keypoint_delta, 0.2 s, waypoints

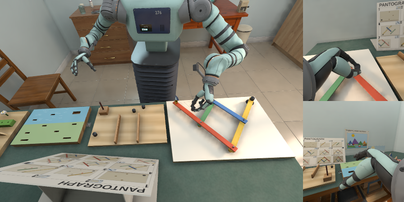R -376 422 596, 45 57 -69, -61 -37 -70, 81, tips 13 -10 103, 18 89 104, 3 90 105. L 154 478 367, -61 77 -18, -29 -1 96, 6, tips 13 -26 104, 13 -51 105, 6 -37 53. Base. Camera 1380, -5 75 66, 100 7 0

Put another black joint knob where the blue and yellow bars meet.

R500500500500500500500500500 L547501503508502471511502484t501492498i501507498m500500500 B500500500
